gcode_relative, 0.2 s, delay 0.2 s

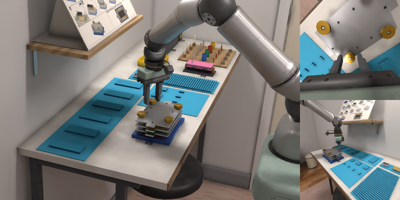R 548 -135 79, 0 0 -100, 53 85 0, 40. Camera 67 1387 839, 28 -86 -43, -94 -33 5

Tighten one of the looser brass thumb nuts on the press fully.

G91 G1 X-2.1 Y1.9 Z8.6 A0.0 B0.0 C23.0 S40.2
